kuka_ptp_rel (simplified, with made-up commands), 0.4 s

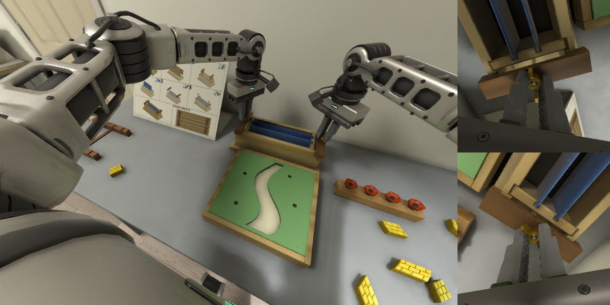R joints 87 6 -83 48 -97 93 -99, 576 -60 967, 0 -1 -100, 63 77 -1, 12. L joints 97 27 -104 63 -79 83 95, 569 196 967, 0 0 -100, -88 48 0, 12. Torso joints 426. Base. Head 26 47. Camera 111 35 1298, 61 30 -73, 44 -90 0

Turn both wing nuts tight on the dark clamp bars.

R: PTP_REL {A1 -0.41, A2 0.06, A3 0.89, A4 0.14, A5 -0.81, A6 0.22, A7 44.56}
R: GRIP(0.0)
L: PTP_REL {A1 -0.45, A2 0.12, A3 0.78, A4 -0.19, A5 -0.29, A6 0.15, A7 -47.87}
L: GRIP(0.0)
